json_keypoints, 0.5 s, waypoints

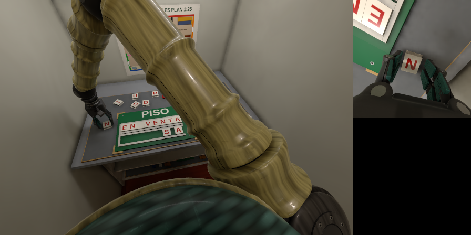R 756 126 45, 0 -1 -100, -1 100 -1, 57. Head -25 48. Camera 122 -33 648, 61 -28 -74, -42 -91 0
{"arm": {"points": [756.2, 127.6, 164.9, 756.4, 87.7, 45.4, 755.8, 164.4, 44.4]}, "head": [-0.436, 0.839]}

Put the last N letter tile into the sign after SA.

{"arm": {"points": [759.6, 125.9, 155.8, 759.9, 86.1, 36.3, 759.8, 162.9, 35.4]}}
